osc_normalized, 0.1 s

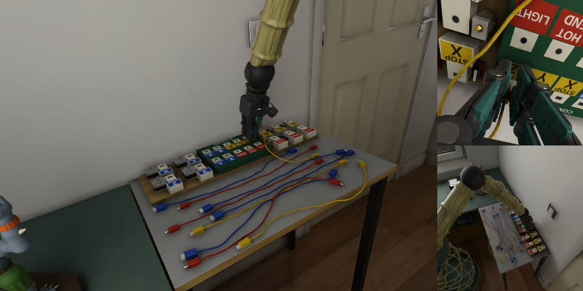R 833 -135 786, 31 -3 -95, 10 100 0, 10. Base. Camera 182 390 1174, 76 -46 -46, -56 -82 -11

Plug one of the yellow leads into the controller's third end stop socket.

[0.000, 0.003, -0.039, 0.001, 0.015, -0.001, 1.00, 0.000, 0.000, 0.000]
